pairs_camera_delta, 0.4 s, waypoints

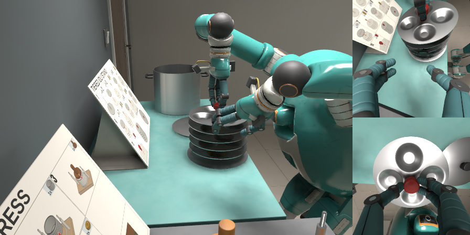R 133 -41 930, 3 93 37, -18 -35 92, 24, tips 0 -22 145, 12 19 146, -12 19 146. L 142 31 776, -35 45 82, 94 19 30, 64, tips 0 41 145, 12 -40 147, -12 -40 147. Base. Camera 1356, -2 -93 -36

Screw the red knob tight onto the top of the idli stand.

R: position x=+0 y=+0 z=+2 rotation rx=+1.6 ry=+45.2 rz=+17.8 grip=-15 thumb thumb_x=+0 thumb_y=+10 thumb_z=-4 index index_x=+0 index_y=-6 index_z=-1 middle middle_x=+0 middle_y=-7 middle_z=-2 | L: position x=+0 y=-1 z=+0 rotation rx=+0.0 ry=+0.0 rz=+0.1 grip=+1 thumb thumb_x=+0 thumb_y=+0 thumb_z=+0 index index_x=+0 index_y=+0 index_z=+0 middle middle_x=+0 middle_y=+0 middle_z=+0 | base forward=+0 left=+0 turn_left=+0.0
